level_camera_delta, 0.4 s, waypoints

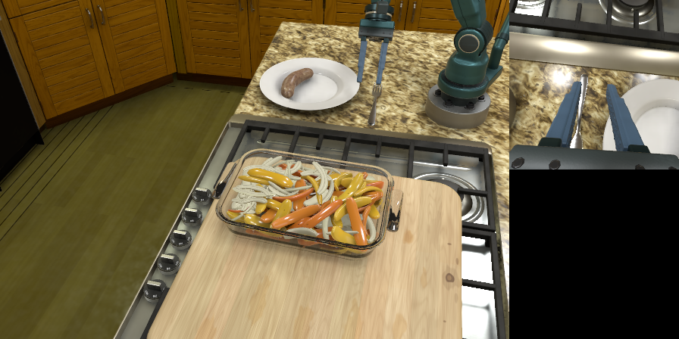R 247 677 1114, -17 78 -60, -97 -2 25, 34. Camera 770, -3 65 76, 100 5 0

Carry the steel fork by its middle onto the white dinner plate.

R530535538502503498500
